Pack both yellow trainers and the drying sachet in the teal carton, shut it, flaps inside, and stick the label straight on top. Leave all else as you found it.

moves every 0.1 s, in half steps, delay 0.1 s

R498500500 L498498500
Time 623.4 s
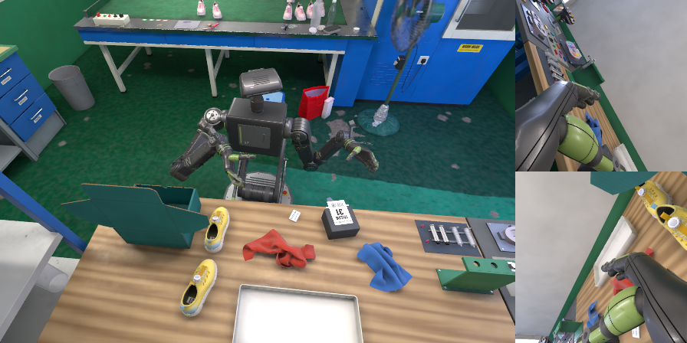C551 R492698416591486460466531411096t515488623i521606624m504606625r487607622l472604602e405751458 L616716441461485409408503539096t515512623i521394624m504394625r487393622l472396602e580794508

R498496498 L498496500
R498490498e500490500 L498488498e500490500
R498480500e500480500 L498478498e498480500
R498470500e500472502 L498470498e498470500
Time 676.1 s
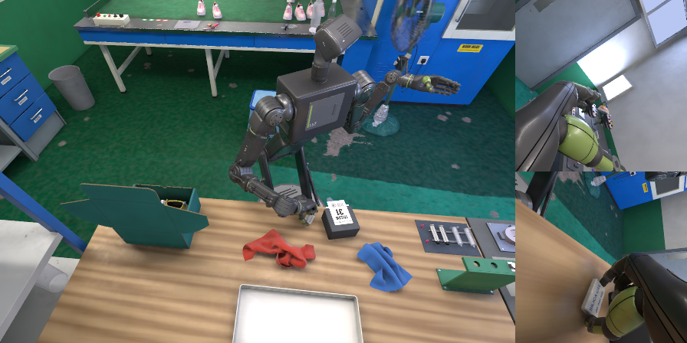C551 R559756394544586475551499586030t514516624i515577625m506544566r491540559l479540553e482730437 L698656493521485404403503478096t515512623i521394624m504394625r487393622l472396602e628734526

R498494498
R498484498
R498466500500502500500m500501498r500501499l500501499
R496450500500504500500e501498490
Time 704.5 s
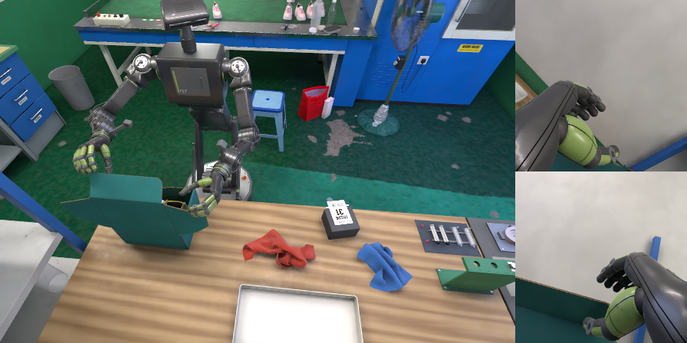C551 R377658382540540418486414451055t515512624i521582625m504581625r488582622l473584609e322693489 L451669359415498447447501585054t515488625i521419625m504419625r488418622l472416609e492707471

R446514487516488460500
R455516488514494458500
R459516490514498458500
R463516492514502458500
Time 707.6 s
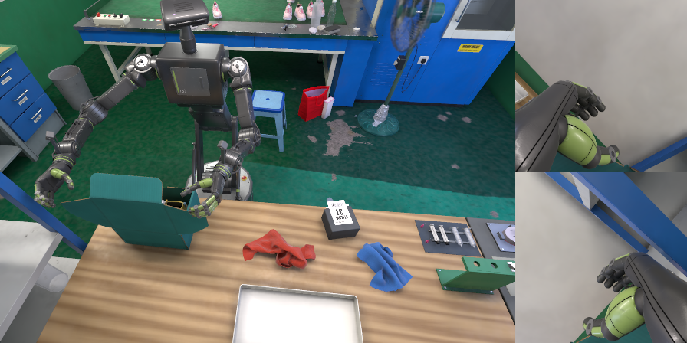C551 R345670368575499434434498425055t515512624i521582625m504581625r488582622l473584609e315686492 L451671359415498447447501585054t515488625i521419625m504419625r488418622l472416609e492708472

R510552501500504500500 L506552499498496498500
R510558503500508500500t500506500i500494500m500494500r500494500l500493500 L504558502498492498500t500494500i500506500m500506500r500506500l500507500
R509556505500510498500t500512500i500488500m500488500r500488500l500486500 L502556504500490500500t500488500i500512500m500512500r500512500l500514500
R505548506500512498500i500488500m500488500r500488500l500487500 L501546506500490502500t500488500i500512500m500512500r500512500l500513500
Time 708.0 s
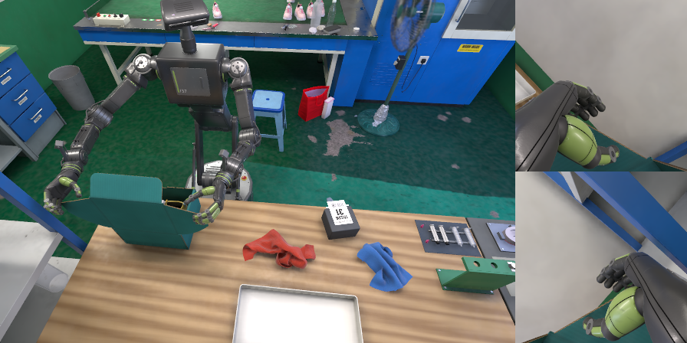C551 R346682367573499432432498427053t515513624i521580626m504580625r488581622l473583609e319695493 L452682358417499445445503583052t515487625i521420625m504420625r488419622l472418609e492711475

R503534506500510500500t500511500i500488500m500489500r500489500 L501530506500490502500t500489500i500511500m500511500r500511500l500506500
R503520506500506500500t500508500i500494500m500495500r500494500l500495500 L501518506t500498499i500501500m500501500r500506500
R502508504500504500500t500500499i500499500m500500499r500495500l499500500 L500508504500496500500t500492498i500504499m500502499r500504500l500501500
Rt500505498i500498499m500500499 Lt501486496i500507498m500504498l500501500
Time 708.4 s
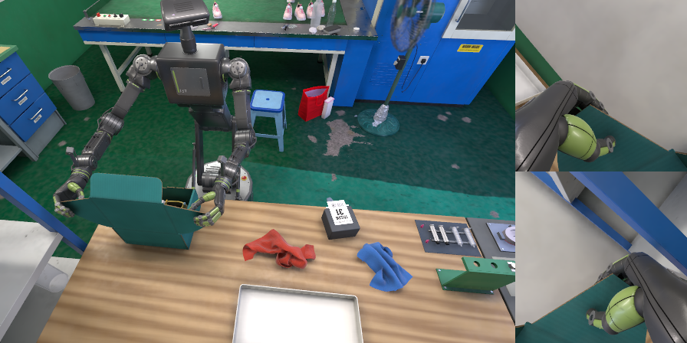C551 R346689368569498427427498431026t515525625i521566626m504566625r488566622l473570609e327706494 L452690359420498440440502580026t515474625i521433625m504433625r488433622l472429609e486716479

R502498502t501511497i500495498m500498499l500499500 Lt501484496i500509498m500506499
Rt501513497i499493498l500499500 Lt501492498i500504499m500503499r500504500
Rt501513497i499493498m500495499r500497500 Lt501494498i500503499m500502500l500501500
Ri500494499m500496499r500496500l500499500
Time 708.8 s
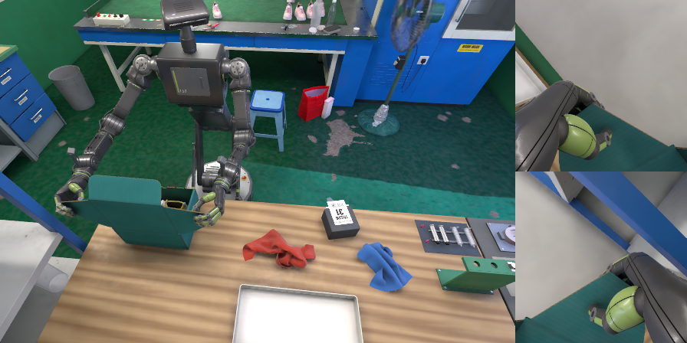C551 R347690367568499427427499432018t516531623i521562624m504565624r488564622l473569609e328707494 L452690358421499439439502579010t516463622i521439624m504437624r488436622l472430609e485717479

Rt500510497m500496499 Lt500494498i500505499m500502500r500502500
Rt500510497i500495499m500497500r500497500 Lt500495499m500502500r500502500l500501500
Rt500510497 Lm500502500
Rt500510497m500498500r500498500 Lt500495499m500502500r500502500
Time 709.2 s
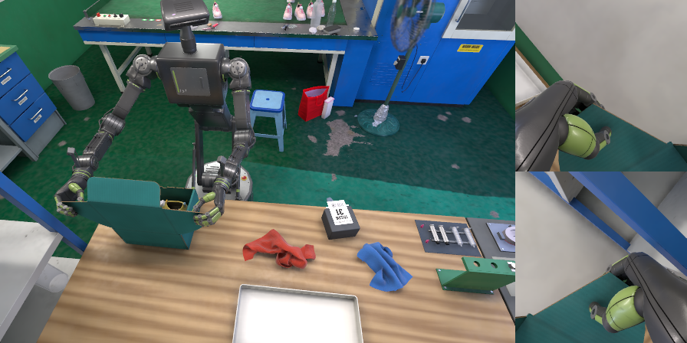C551 R347690368568499427427499432011t516534622i521559624m504560623r488560622l473569609e328706494 L452690358421499439439502579006t516461621i521441623m504439624r488440622l472431609e486716479

Rt501510497i500496500m500498500r500498500 Lt500494498i499503500m500502500r500502500l500501500
Rt501511497 Li499504500
R500498500i500495499r500498500 Lt500493498m500502500r500502500
R498498498t500512497m500498500 Li500505499
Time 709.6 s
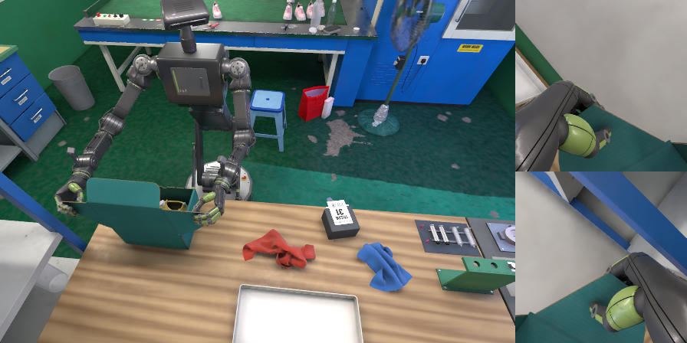C551 R347690368568499427427499432008t516535623i521558624m504558624r488557622l473569609e327706494 L452690358421499439439502579004t516460621i521442624m504441624r488442622l472432609e486716479

Ri500494499r500498500 Lt500492498i500505499m500502500r500502500
hold
R500498502t501513496m500498500r500498500 Li500505499m500502500r500502500
Rt501515495i499495499 Lt500491497i500506498
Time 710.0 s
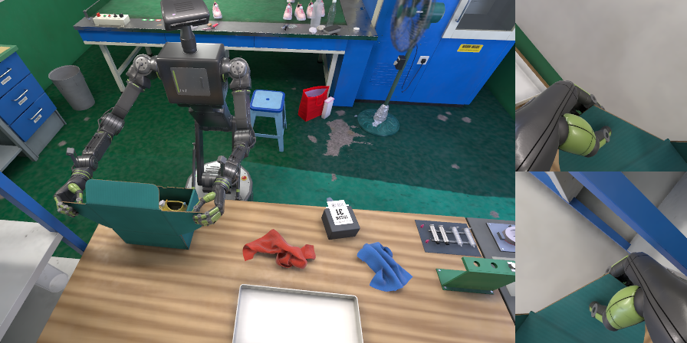C551 R346690367569499427427499431007t516534623i521556624m504556624r488555622l473569609e327705494 L452690358421499439439502579002t516460622i521443624m504443624r488444622l472432609e486716479

Rm500498500r500498499 Lr500502500
Li500506498m500501499e508496497
Le526492495
L500500502500500500500t500491497m500501500e536488494
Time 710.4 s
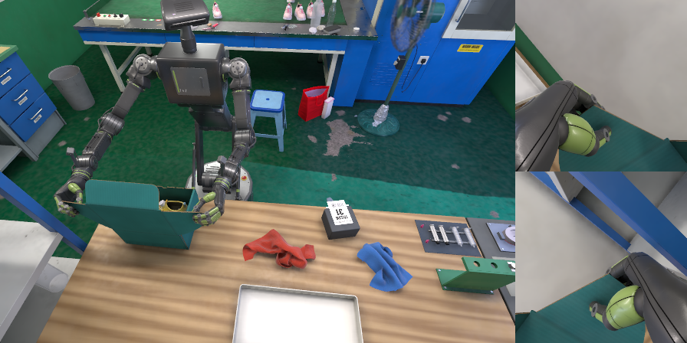C551 R346690367569499427427499431005t516535623i521555624m504554624r488553621l473569609e327705494 L452690359421499439439502579000t516459622i521443624m504444624r488446622l472432609e487716478

Le537486492
Rt501516495i500494499m500499500r500499500 Le535484492
L498500504e531484493
L498500504500500500500t500490496i499507498m500502499r500501499e527484493
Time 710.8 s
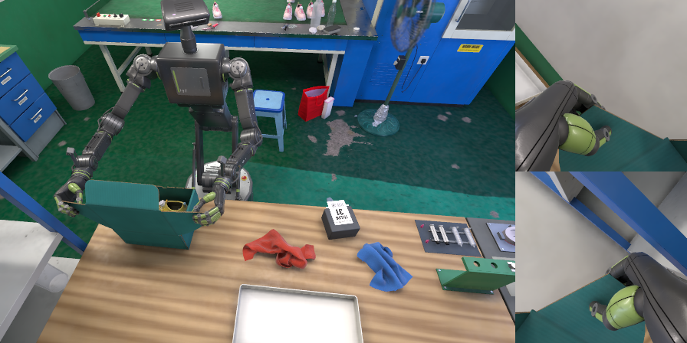C551 R346690367569499427427499431004t516535623i521555625m504554624r488553621l472569609e327705494 L453690358421499439439502579000t516459622i521443624m504444624r488446622l472432609e495713477

Lr500503499e527482493
L500502502e525480491
Le523480492
L498502502e523480492
